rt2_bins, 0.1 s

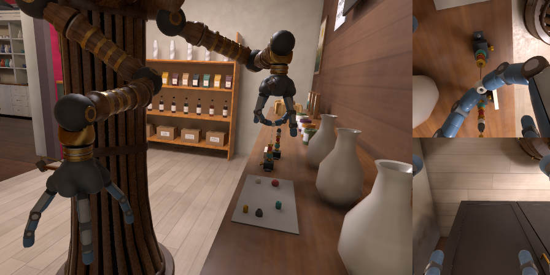R 572 -165 901, 0 0 -100, 0 100 0, 195, tips 0 -110 179, 109 0 179, 0 109 179, -109 0 179. L 520 472 1114, 0 0 -100, -17 -99 0, 12, tips 0 16 162, 115 0 177, -1 -16 163, -115 0 177. Base. Camera 1189 -190 1273, -84 49 -23, 49 87 5

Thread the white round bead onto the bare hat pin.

0 128 128 128 128 128 128 0 128 128 128 128 128 128 128 128 128 128 128 128 129 128 126 128 128 128 255 128 128 128 128 128 128 128 128 128 128 128 128 128 128 128
